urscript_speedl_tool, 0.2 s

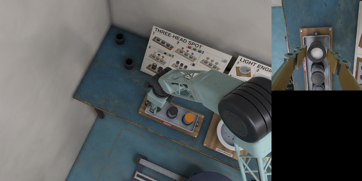R 124 1314 377, 0 100 0, 56 0 83, 68. Base. Camera 1412, 1 95 32, 100 -1 0

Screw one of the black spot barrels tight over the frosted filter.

speedl(in_tool([0.000, 0.000, -0.004, 0.00, 0.00, -1.54]), a=5)
rq_move(156)
set_base([0.000, 0.000, 0.00])
